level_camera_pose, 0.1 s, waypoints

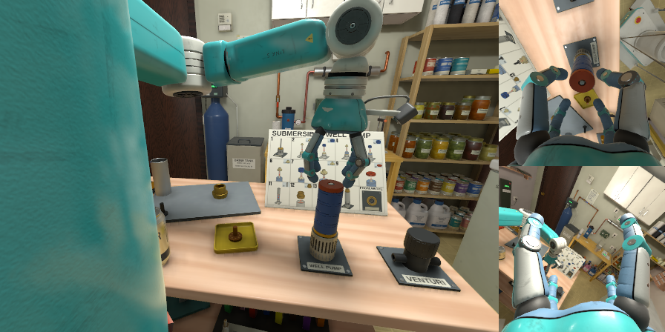R 246 -290 67, -21 7 97, 95 26 19, 126, tips 0 -73 123, 72 0 123, 0 72 123, -72 0 123. L 144 131 344, -1 100 2, 39 2 -92, 59, tips 0 37 123, 36 0 123, 0 -36 123, -36 0 123. Base. Head 60 19. Camera 309, 0 33 95, 100 0 0
R561428267479507597595526519126t500500500i500500500m500500500r500500500 L536533336499600502539502408059t500500500i500500500m500500500r500500500 B500500500 E500500

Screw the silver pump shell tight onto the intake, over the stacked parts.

L530529340499600501539501408063t500502500i502500500m500498500r497500500 E498500
